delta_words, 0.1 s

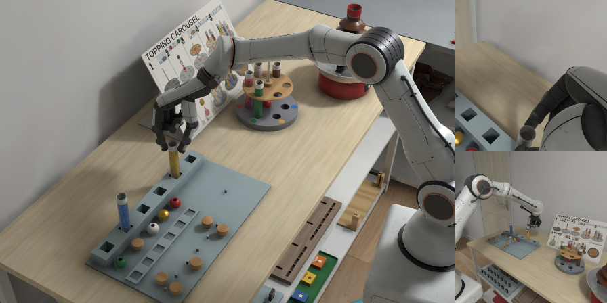R -140 1149 1350, -6 93 -37, -98 1 18, 10, tips 22 44 176, 23 89 178, 8 61 105, -14 57 94, -30 55 85. Base. Camera 1290, 0 66 76, 100 0 0

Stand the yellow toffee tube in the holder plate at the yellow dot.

R right 0 close 4t499502500i500497500m501500501r500500500l500500500 B500500500
